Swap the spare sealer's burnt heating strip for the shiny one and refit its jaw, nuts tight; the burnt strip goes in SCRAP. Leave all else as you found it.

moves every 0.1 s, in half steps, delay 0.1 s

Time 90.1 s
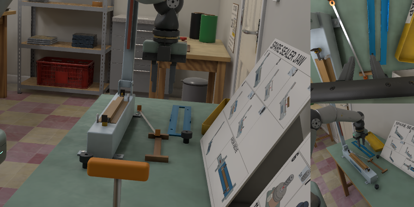C513 R508564557501600500600499492032e421479535

R426464404
R426464404
R432466409
R442476424
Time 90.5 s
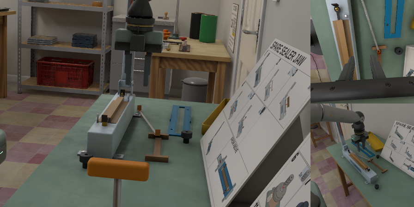C513 R492556536501600500600499492032e403472532

R454490440
R467518457
R481542473
R491552487
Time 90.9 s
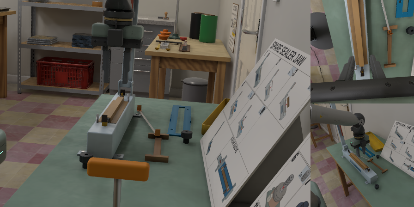C513 R483557524501600500600499492032e397471532

R497546496
R500528500
hold
hold
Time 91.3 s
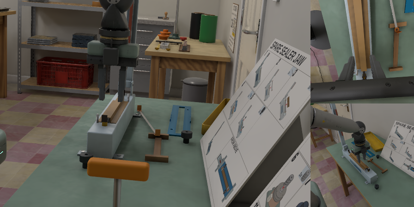C513 R483565523500600500600500492032e399471531

hold
R503508526
R506516552
R506520562
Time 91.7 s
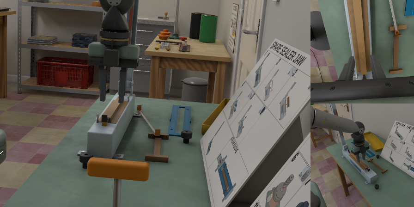C513 R483566528500600500600500492032e400471532

R505522556
R503528538
R501532516
R501520504
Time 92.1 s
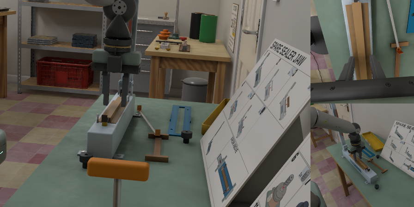C513 R484571537500600500600500492032e402472533

R500506500
hold
hold
R500500500500500500480
hold
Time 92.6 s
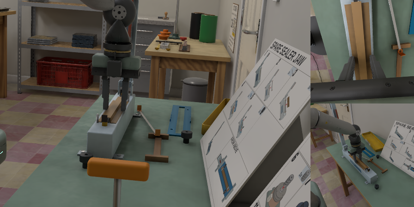C513 R484573537500600500600500492032e404472532

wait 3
R500500500500500500495
hold
hold
R500478500
R500458500500500502500
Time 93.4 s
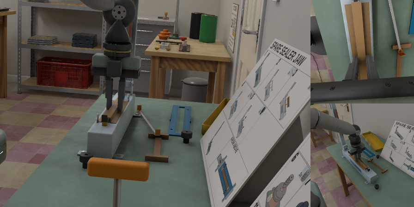C513 R484571537500600500600500492016e403472533

R504446497
R507446495
R519458482
R534478467
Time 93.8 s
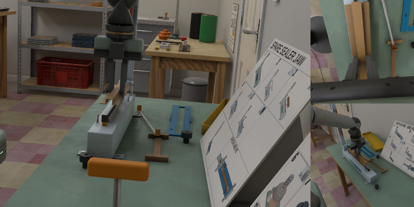C513 R485561536500600500600500492016e400471533

R548502452
R558516442
R568526430
R577532422
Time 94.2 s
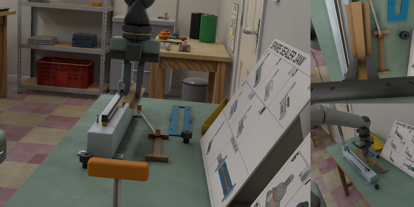C513 R498563523499600500600501492016e413475528

R580532419
R581532421
R579530424
R573532427
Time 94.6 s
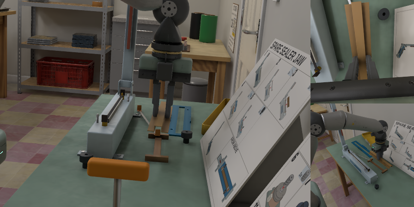C513 R516570505499600500600501492016e431486519

R560540440
R546548454
R526554477
R510554490
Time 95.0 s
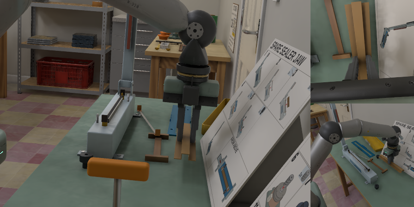C513 R526580495499600500600501492016e442496514

R502548498
R500538500
R500520500
R500506500500500500517
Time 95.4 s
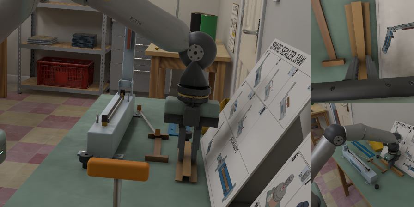C513 R526588495500600500600500492016e444498513

hold
hold
hold
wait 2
R500478500
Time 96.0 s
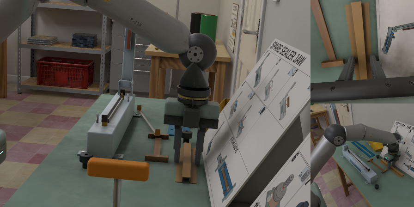C513 R526588495499600500600501492033e444498513

R496454503500504500486
R485438507500514500500
R474432511500528500500
R454438517500546500500
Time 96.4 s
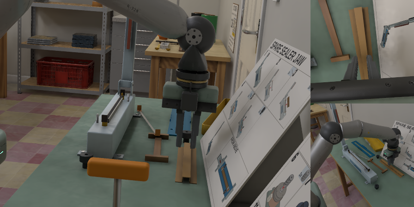C513 R523576496500600500598500481019e439492515

R437448524500562500500
R423446531500578500500
R409440534498590500500
R405438537500596502500
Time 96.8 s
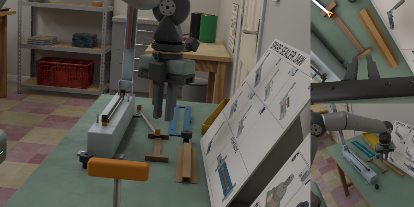C513 R507563502500600499572499431019e422480524

R407438536500594502500
R416446530500584502500
R430454528500572500500
R445472521500558502500
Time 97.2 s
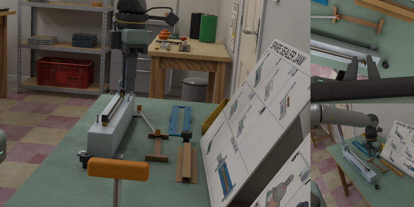C513 R489552509501600500516500401019e403472530

R458490516500542502500
R473518509500528502500
R483540507500516500500
R493548503
